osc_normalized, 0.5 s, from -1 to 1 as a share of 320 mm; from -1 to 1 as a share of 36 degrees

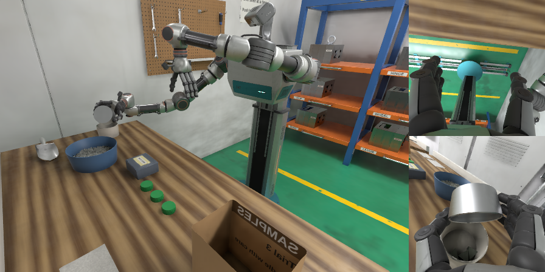R 791 -417 118, 81 59 -7, 54 -70 47, 88, tips 0 -56 145, 23 46 147, 0 49 146, -23 46 147. L 553 -75 262, 0 0 -100, 0 -100 0, 126, tips 0 76 145, 23 -74 147, 0 -74 147, -23 -74 147. Base. Camera 1134 692 481, -62 -66 -42, -73 68 1

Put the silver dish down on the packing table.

[-0.003, 0.006, 0.025, -0.161, -0.030, 0.066, -0.16, 0.000, 0.000, 0.000, 0.000, 0.000, 0.000, 0.000, 0.000, 0.000, 0.000, 0.000, 0.000, 0.000, 0.000, 0.000, 0.000, 0.000, 0.000, -1.00, 0.000, 0.000, 0.000, 0.000, 0.000, 0.000, 0.000, 0.000, 0.000, 0.000, 0.000, 0.000, 0.000, 0.000, 0.000]
